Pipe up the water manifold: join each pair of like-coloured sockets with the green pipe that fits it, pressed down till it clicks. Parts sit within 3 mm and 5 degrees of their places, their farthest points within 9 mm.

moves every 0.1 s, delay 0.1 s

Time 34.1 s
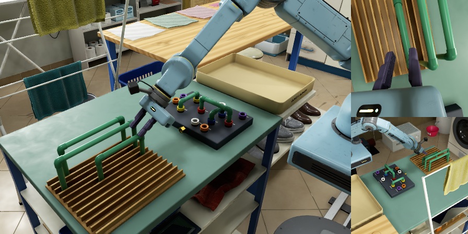C534 R468625418437568463432475569026e563541463

R479506483
R489504492
hold
R500500500
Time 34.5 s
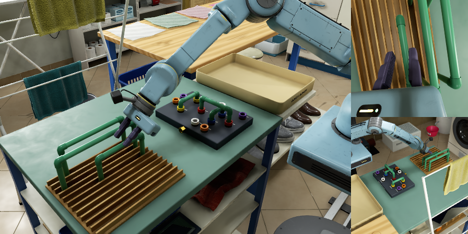C534 R461627412438568461430475567026e556550458

hold
R500501499
R498505499
R495511497
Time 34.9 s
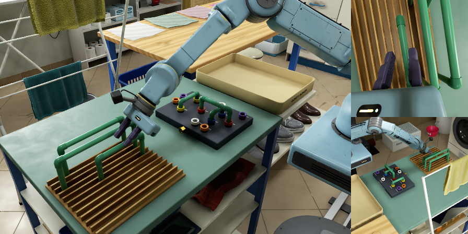C534 R461628412438568461430475567026e556551458

R494514496
R495513497
R497510498
R498508498
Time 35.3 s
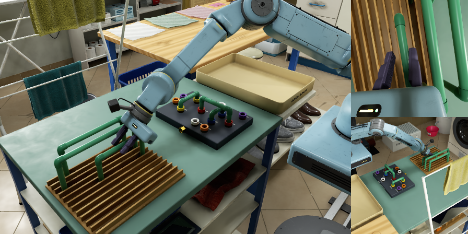C534 R458633410438568461430475567026e553555457

R500505498501499500500
hold
R500499500500500500500
R500499500500500500474
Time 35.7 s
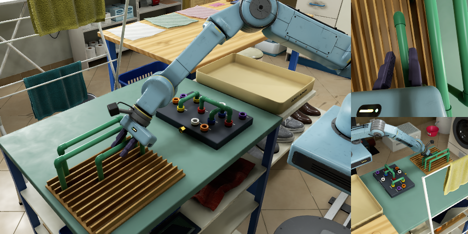C534 R458635410438568461430475566026e553556456

R500500500
hold
hold
hold
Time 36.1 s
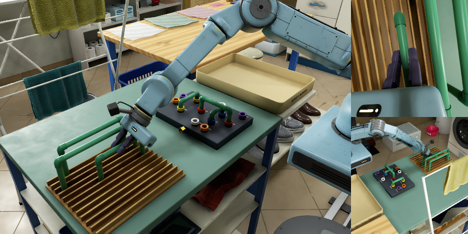C534 R458634410439568461429474566013e553556456

hold
hold
hold
R501489502
R505477505
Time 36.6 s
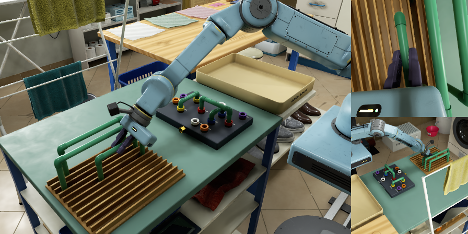C534 R458633410439569461429475566013e553555457

R513468513
R521466521
R529469527
R533473531
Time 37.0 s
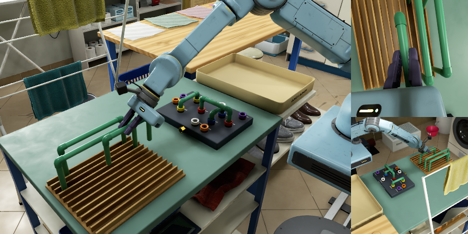C534 R467619418438568461430474566013e563542464

R535476533
R536478534500501500500
R537480534
R536482534
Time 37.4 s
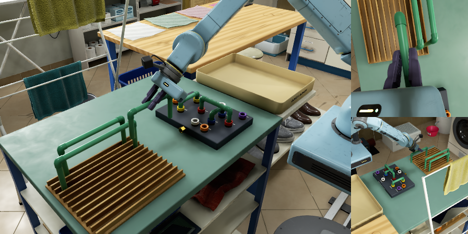C534 R481611431438568462430474567013e574533474

R537484536e539487536
R537485536e540490536
R538487537e542491533
R538489536e543492530
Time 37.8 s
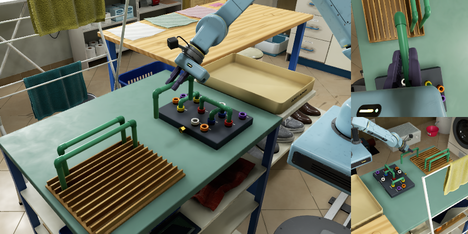C534 R497604447438569462430474567013e590526488

R539493537e543496529
R538498537
R537509536
R534520532
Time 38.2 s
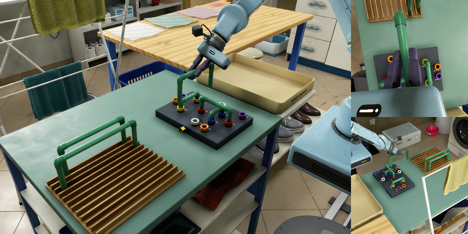C534 R516603465438569462430474567013e613524504

R526531524
R518538517500501500500
R510536509
R505528504500500500500
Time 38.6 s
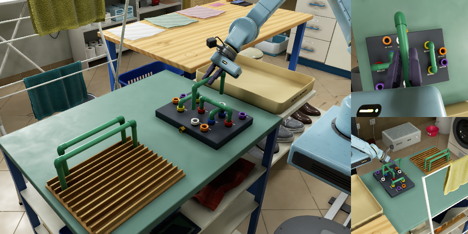C534 R524618473438569462431474567013e616533514

R501515501
hold
hold
hold
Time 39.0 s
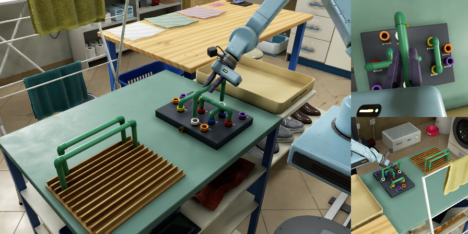C534 R524622473438569462430474567013e615536516

hold
R501503500
R501506500499500500500
R501507500
R501507500
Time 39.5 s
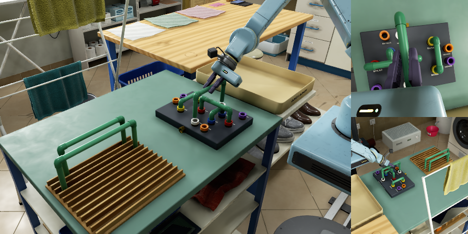C534 R525623473438568462430474567013e614537517

R501507499500500499500
R500508499
R500509500
R500509500
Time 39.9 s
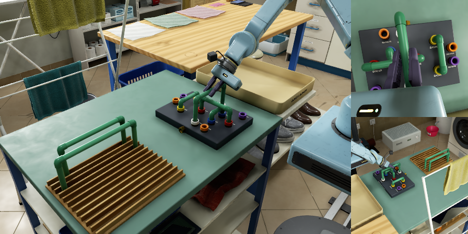C534 R525627473438569462430475567013e612539518

R500510499
R499511499
R498511499
R497514498
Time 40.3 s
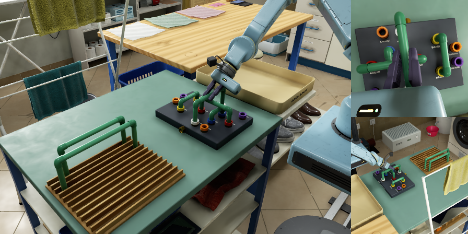C534 R525630473438569462430475567013e611541519

R497516498
R496517498
hold
hold
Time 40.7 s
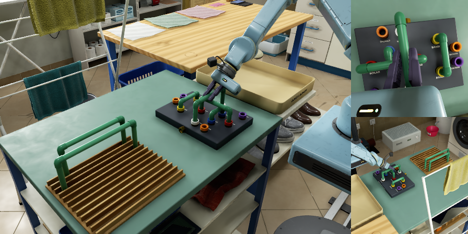C534 R525630473438568462430474567013e611541519

R498511499
R499504500
R500501500
R501498501
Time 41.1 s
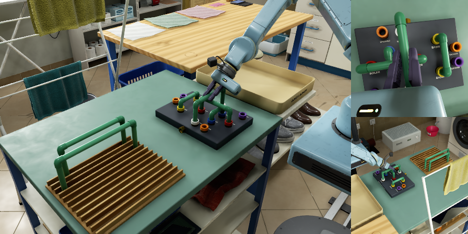C534 R525630473438568462430474567013e611542519

hold
hold
R501498501500500499513
hold
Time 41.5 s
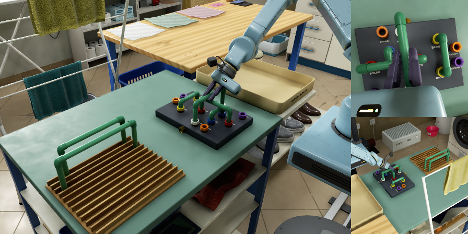C534 R525630473438568462430474567013e612541520

hold
hold
hold
R499501500
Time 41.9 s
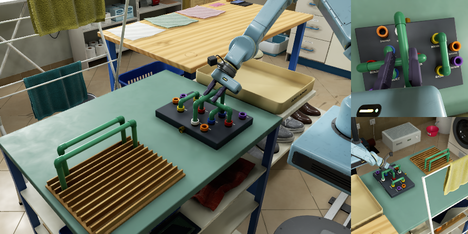C534 R525629473438569462430475567026e612541519

R497499500500500501500
R497490497
R496481492
R486478483
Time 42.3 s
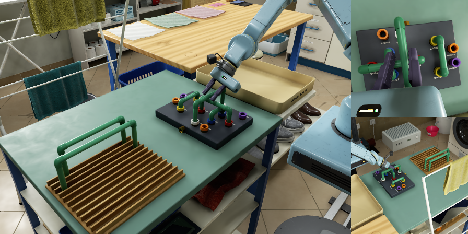C534 R524625471438568462431474567026e612538517

R473482475501500501500
R463488469502500502500
R460493467503500503500
R458497467503500504500
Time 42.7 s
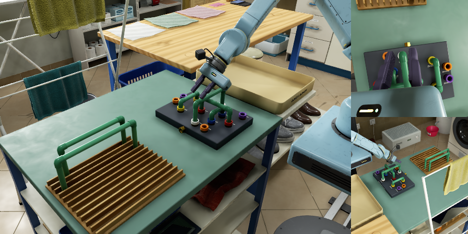C534 R509619459436567463431471566026e599533505

R458498467504500504500
R458499468504500504500
R458499468504499505500
R458501468504499505500
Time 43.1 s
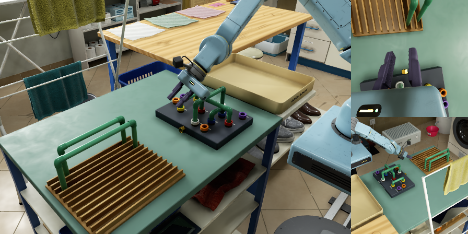C534 R491618444432565466433463564026e582534489

R459501468504500504500
R459501468504500504500
R458502468504500504500
R458503468504500504500
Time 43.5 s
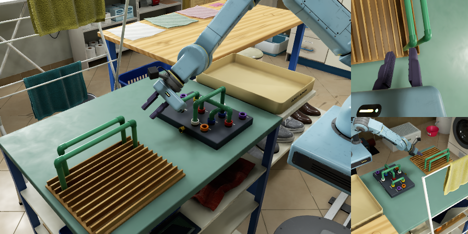C534 R473618430428562469435455561026e569537472

R458503468503500504500
R460504470502500502500
R463506473502500501500
R470506478
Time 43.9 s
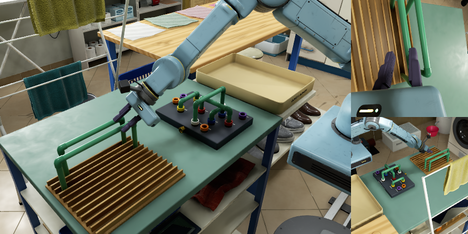C534 R457619418426561471437451560026e560543458

R478507485
R488504494
hold
hold
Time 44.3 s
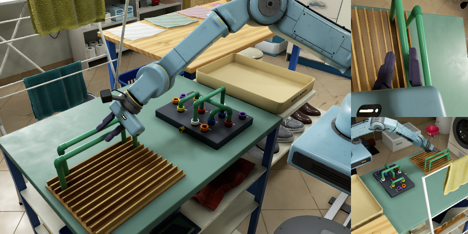C534 R449621412426560471437450559026e555550447

hold
hold
hold
R496506500
R492511499
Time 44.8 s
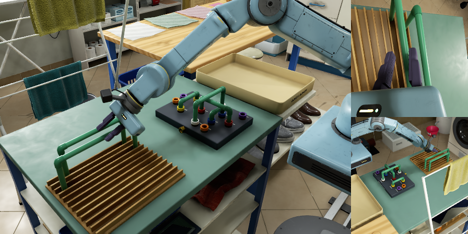C534 R449621412426560472437450559026e554551447

R491513499
R493511499499500501500
R495510499
R496509499
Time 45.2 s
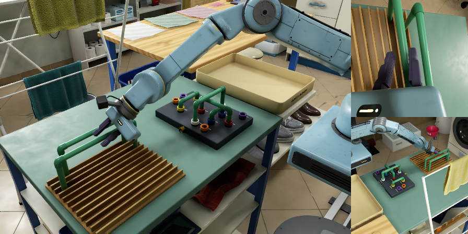C534 R446627412425560471437450560026e551557447

hold
R499501500
R500500501500500500474
R500500500
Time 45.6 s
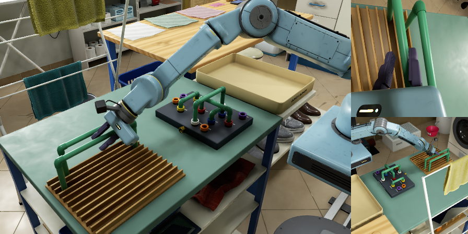C534 R445628411425560471437450560026e551558447

hold
hold
hold
hold
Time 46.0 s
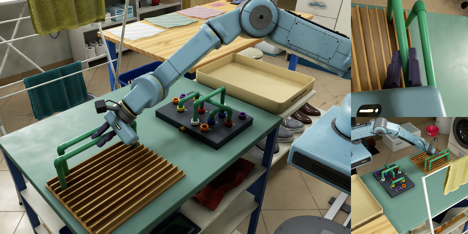C534 R445628411425560471437450560014e551558447

hold
hold
R501488501
R501474501
R504461504500502500500
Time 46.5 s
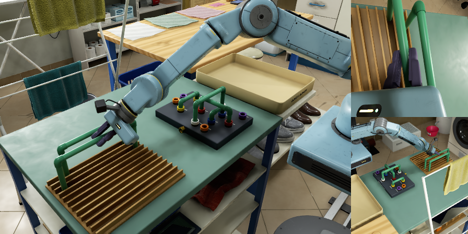C534 R445625412425560471437450560013e552555447

R508454507500503500500
R514451513500507500500
R519453519500511500500
R524461523501515500500
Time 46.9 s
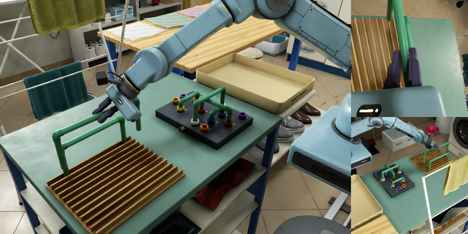C534 R450605416423560477442450565013e563538442

R528469528501518499500
R532477531500520500500
R534483534500520500500
R536489535500520500500
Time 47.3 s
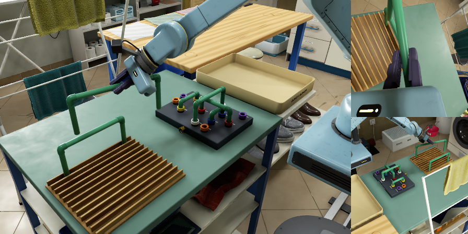C534 R463593428420560497461451578013e577523430

R537493535501520500500
R538496535501520500500
R537499534501519500500
R539501535500519500500
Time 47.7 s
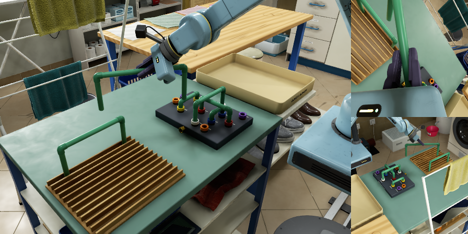C534 R479590443422560520484451586013e588518417

R538503534500520500500
R538505534501520500500
R538507533501519500500
R539508534500519500500
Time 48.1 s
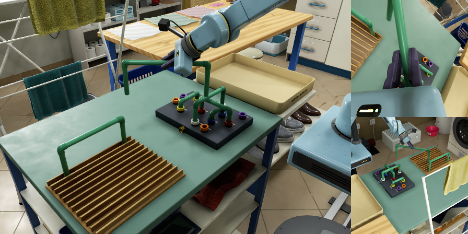C534 R495592458431560541509451587013e593519405

R538510533500519499500
R538513532501520499500
R539515533501519500500
R539518534501517500500
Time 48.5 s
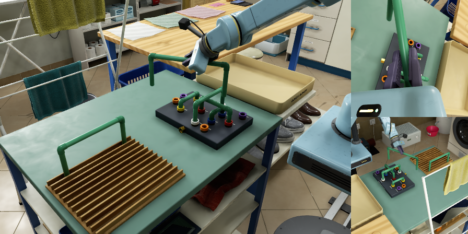C534 R510596471444561556530452582013e592524397

R539522534500514499500
R536528530500509499500e490491529
R530531525500505500500e489487541
R520530517
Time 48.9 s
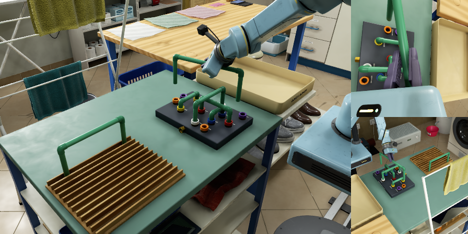C534 R528607487457560567547451573013e587522406

R511524509
R505513503
R502504501
hold
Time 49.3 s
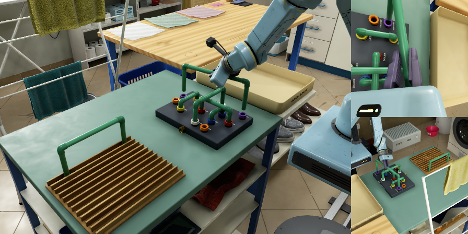C534 R532615490458560568548451573013e584522414

hold
R499503500e499499505
R499507499e497500509
R499509500e496501509
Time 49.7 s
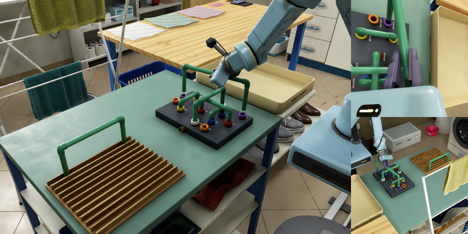C534 R532616490458560568548451573013e583522416

R500508500e495501508
R500508500
R500508500
R500509500
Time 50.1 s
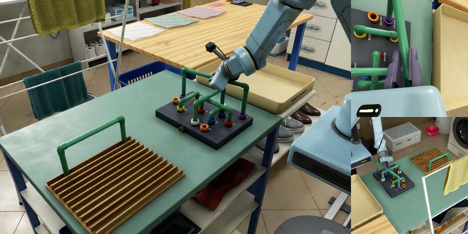C534 R532620490458560568548451573013e581522418

R501509500e494503508
R500511500499500500500e494503511
R499511502e493504511
R499510502e492505508
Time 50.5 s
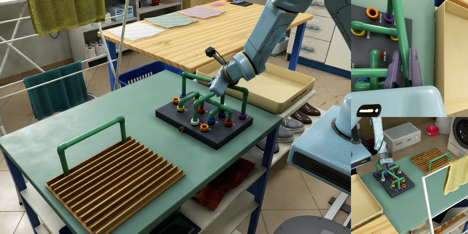C534 R532624490458560568548452573013e578524422

R498513503e490507507
R498515504e489508509
R497517504e489509511
Re489509510
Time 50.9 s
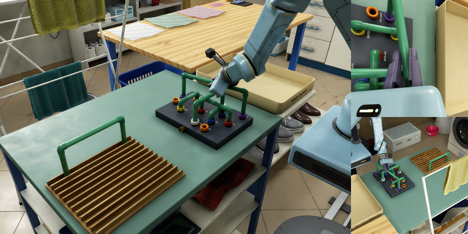C534 R532624490458560568548452573013e578524423

R497516504
R498511503e495504508
R499505501e500500506
R500501500e501499503
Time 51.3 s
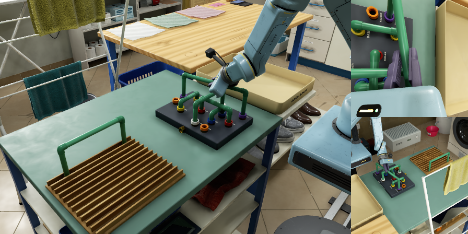C534 R532624490458560568548452573013e579523424

R501499499e501498501
Re501498500
hold
hold
R501499499500500499512
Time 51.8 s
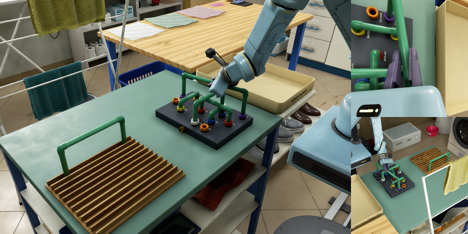C534 R532624490458560568548452573013e579523424

hold
R500499499
hold
R500500501
